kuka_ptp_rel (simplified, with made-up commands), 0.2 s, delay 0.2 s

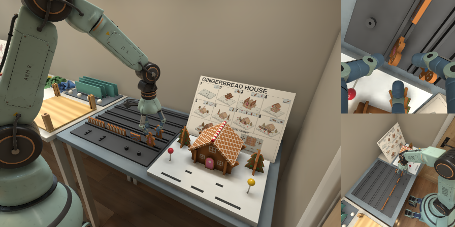R joints 30 12 116 6 44 -27, 346 -209 109, -1 -1 -100, 99 -12 0, 43, tips 0 -30 147, 26 15 147, -25 15 147. Torso joints 226. Base. Camera -267 -554 573, 81 33 -49, 39 -92 1

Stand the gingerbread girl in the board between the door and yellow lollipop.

PTP_REL {A1 -0.24, A2 1.61, A3 0.64, A4 0.26, A5 -2.25, A6 -0.14}
GRIP(10.7)
SET_thumb({thumb_x 0.0, thumb_y 3.4, thumb_z -0.9})
SET_index({index_x -3.1, index_y -2.4, index_z -1.2})
SET_middle({middle_x 4.2, middle_y -2.2, middle_z -1.2})
